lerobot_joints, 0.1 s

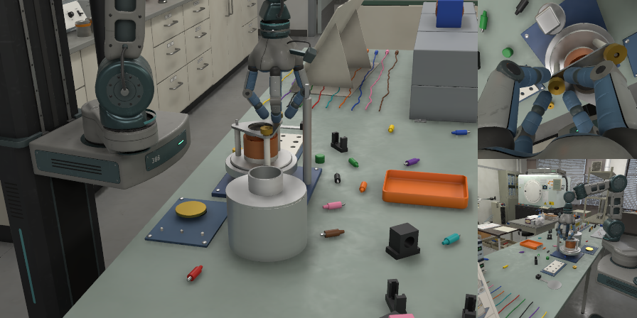R joints 42 -76 -1 117 -1 65 -166, 435 62 151, 0 0 -100, -94 -35 0, 32, tips 0 -26 157, 25 0 157, 0 25 157, -25 0 158. Torso joints 578. Base. Camera 904 -1099 567, -40 83 -39, 91 42 -4
{"j1.pos": 41.7, "j2.pos": -75.8, "j3.pos": -1.2, "j4.pos": 116.5, "j5.pos": -0.6, "j6.pos": 64.7, "j7.pos": -165.8, "grip.pos": 20, "thumb_x.pos": 0.0, "thumb_y.pos": -25.9, "thumb_z.pos": 157.0, "index_x.pos": 25.2, "index_y.pos": 0.0, "index_z.pos": 157.0, "middle_x.pos": 0.0, "middle_y.pos": 24.8, "middle_z.pos": 157.3, "ring_x.pos": -25.0, "ring_y.pos": 0.0, "ring_z.pos": 157.7, "t1.pos": 577.5, "forward.pos": 0.0, "left.pos": 0.0, "turn_left.pos": 0.0}

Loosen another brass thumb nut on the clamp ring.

{"j1.pos": 41.6, "j2.pos": -76.0, "j3.pos": -1.5, "j4.pos": 116.8, "j5.pos": -0.1, "j6.pos": 64.5, "j7.pos": -165.4, "grip.pos": 24, "thumb_x.pos": 0.0, "thumb_y.pos": -28.2, "thumb_z.pos": 157.1, "index_x.pos": 28.2, "index_y.pos": 0.0, "index_z.pos": 157.1, "middle_x.pos": 0.0, "middle_y.pos": 28.6, "middle_z.pos": 157.4, "ring_x.pos": -29.4, "ring_y.pos": 0.0, "ring_z.pos": 157.3, "t1.pos": 577.5, "forward.pos": 0.2, "left.pos": 0.0, "turn_left.pos": 0.0}
